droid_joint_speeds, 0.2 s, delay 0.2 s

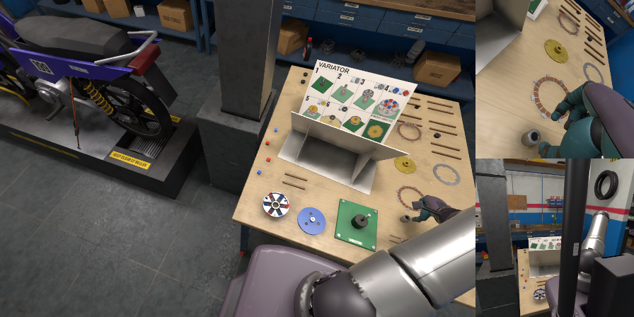R joints 44 65 -4 89 -74 -24 44, 499 -348 81, 0 -1 -100, 99 -17 0, 19, tips 15 23 124, 15 71 125, 6 43 74, -10 40 66, -21 39 59. Torso joints 881. Base. Camera 7 175 913, 50 18 -85, 34 -94 0

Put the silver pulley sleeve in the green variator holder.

[0.00, 0.09, -0.01, -0.05, 0.09, -0.02, -0.09, 0.80, 0.000, 0.000, 0.000, 0.000, 0.000, 0.000, 0.000, 0.000, 0.000, 0.000, 0.000, 0.000, 0.000, 0.000, 0.000, 0.000, 0.000, 0.000, 0.00]
